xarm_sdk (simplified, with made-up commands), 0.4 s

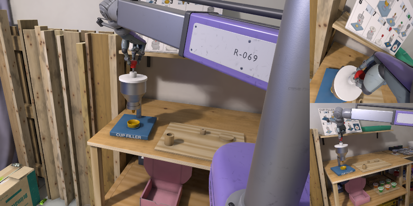R 648 511 1117, 2 0 -100, 87 -50 1, 19, tips 15 30 120, 25 62 123, 1 65 123, -8 29 65, -17 31 57. Camera -269 268 1300, 92 15 -36, 17 -99 3
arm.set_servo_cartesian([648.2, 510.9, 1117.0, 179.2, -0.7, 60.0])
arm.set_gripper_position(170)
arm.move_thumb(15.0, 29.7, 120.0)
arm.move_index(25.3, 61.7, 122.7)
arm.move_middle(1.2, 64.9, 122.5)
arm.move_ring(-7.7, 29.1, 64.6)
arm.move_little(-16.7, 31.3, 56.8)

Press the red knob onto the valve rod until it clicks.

arm.set_servo_cartesian([650.3, 512.2, 1115.9, 179.1, -0.7, 60.0])
arm.set_gripper_position(7)
arm.move_thumb(20.8, 68.9, 98.9)
arm.move_index(20.5, 40.6, 115.7)
arm.move_middle(5.3, 42.4, 111.6)
arm.move_ring(-8.1, 30.0, 63.9)
arm.move_little(-15.9, 31.4, 57.5)
